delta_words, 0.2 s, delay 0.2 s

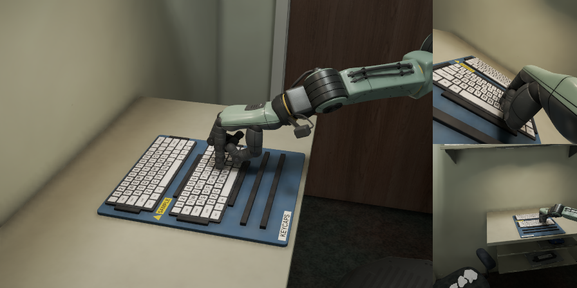R 14 507 856, -35 94 2, -90 -34 25, 0, tips 27 53 97, 23 58 149, 8 52 90, -13 48 80. Base. Camera 537, 0 47 88, 100 0 0

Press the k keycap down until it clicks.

R right 1 down 6 away 1 tipright 1t500501500i500499500m500501500r500500500 B500500500
